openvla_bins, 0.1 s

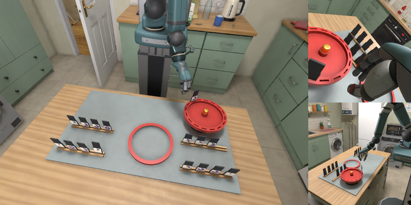R 146 -69 748, 3 70 72, 24 69 -68, 18, tips 15 31 124, 21 63 126, 4 64 125. Base. Camera 1479, 5 -69 -72

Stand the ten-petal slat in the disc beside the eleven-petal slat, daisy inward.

109 132 125 126 130 135 47 128 128 128 128 128 128 128 128 128 128 128 128
